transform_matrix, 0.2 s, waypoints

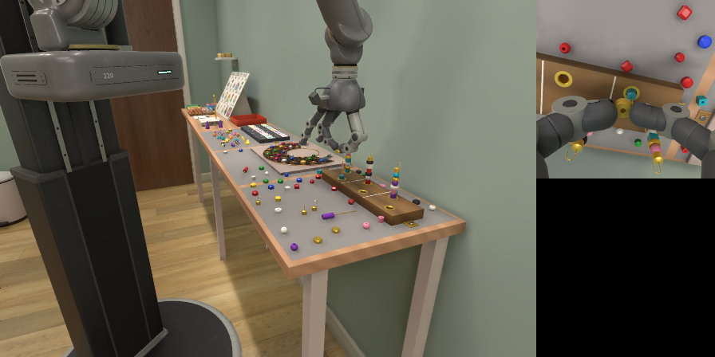R 452 373 916, -3 1 -100, -88 47 3, 9, tips 0 -19 158, 30 110 168, 0 13 160, -30 110 168. Base. Camera 693 -368 1138, -49 79 -36, 86 52 -3
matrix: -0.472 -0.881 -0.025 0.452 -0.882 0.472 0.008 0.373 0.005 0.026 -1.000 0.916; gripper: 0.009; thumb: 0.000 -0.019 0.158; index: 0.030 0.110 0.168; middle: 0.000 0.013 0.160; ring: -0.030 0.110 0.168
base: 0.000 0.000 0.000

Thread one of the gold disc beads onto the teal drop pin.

matrix: -0.501 -0.865 -0.023 0.453 -0.866 0.501 0.013 0.406 0.000 0.026 -1.000 0.914; gripper: 0.000; thumb: 0.000 -0.017 0.157; index: 0.030 0.111 0.167; middle: 0.000 0.010 0.158
base: 0.000 0.000 0.001
